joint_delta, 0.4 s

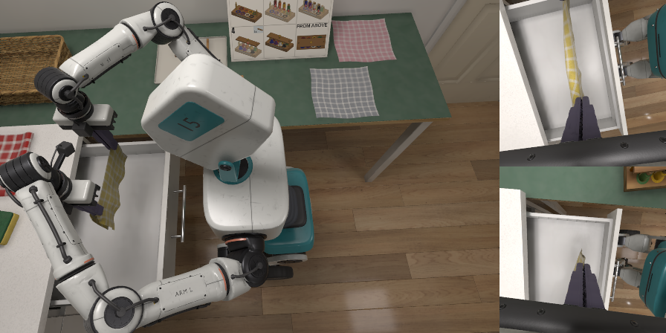R joints 144 22 -115 83 -42 96 -34, 424 -114 252, 0 0 -100, -100 7 0, 2. L joints 128 19 -93 76 124 -107 -32, 436 80 252, 0 -1 -100, -100 6 0, 2. Torso joints 204. Base. Camera 31 307 1002, 0 -40 -92, -100 5 -2

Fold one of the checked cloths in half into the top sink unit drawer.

R502502500504499500501498 L502501500503500500502498 B538500500
